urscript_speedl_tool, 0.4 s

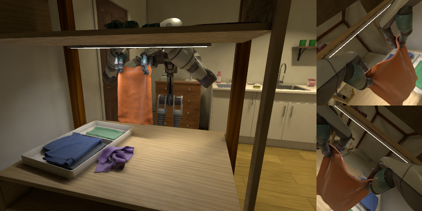R -249 90 1196, -7 97 -22, -14 -23 -96, 0, tips 23 50 154, 30 67 156, 8 60 154. L -72 96 1134, -7 97 -21, 62 21 76, 0, tips 21 -48 154, 28 -66 155, 7 -62 155. Base. Camera 1383, 0 27 96, 100 0 0

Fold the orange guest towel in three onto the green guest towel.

speedl(in_tool([-0.034, -0.008, 0.002, 0.00, 0.00, 0.00]), a=5) # right
rq_move(255) # right
set_thumb([0.000, 0.000, 0.000]) # right
set_index([0.000, 0.000, 0.000]) # right
set_middle([0.000, 0.000, 0.000]) # right
speedl(in_tool([0.031, -0.010, 0.002, 0.00, 0.00, 0.00]), a=5) # left
rq_move(255) # left
set_thumb([0.000, 0.000, 0.000]) # left
set_index([0.000, 0.000, 0.000]) # left
set_middle([0.000, 0.000, 0.000]) # left
set_base([0.000, 0.000, 0.000])
